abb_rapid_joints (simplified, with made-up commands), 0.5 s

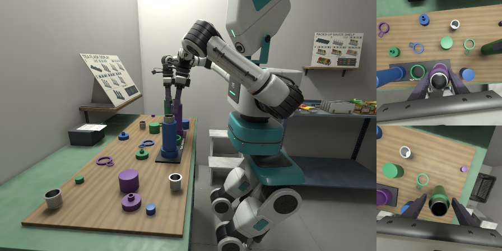R joints 129 57 -124 94 -70 89 29, 467 -356 131, 0 0 -100, 4 -100 0, 82. L joints 125 -6 -102 84 -63 79 85, 402 -101 161, 17 1 -98, 0 -100 0, 57. Torso joints 298. Base. Camera 337 800 394, 0 -94 -33, -100 -1 2
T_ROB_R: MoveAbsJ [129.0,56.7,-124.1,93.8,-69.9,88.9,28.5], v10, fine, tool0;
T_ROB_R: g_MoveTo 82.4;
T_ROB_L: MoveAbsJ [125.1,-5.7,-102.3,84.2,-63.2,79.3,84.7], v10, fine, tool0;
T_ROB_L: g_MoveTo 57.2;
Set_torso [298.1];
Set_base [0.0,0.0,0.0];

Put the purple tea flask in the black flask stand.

T_ROB_R: MoveAbsJ [128.9,56.9,-124.2,93.9,-70.1,88.6,28.5], v10, fine, tool0;
T_ROB_L: MoveAbsJ [123.6,-6.0,-103.8,85.7,-64.7,77.1,85.9], v40, fine, tool0;
T_ROB_L: g_MoveTo 47.5;
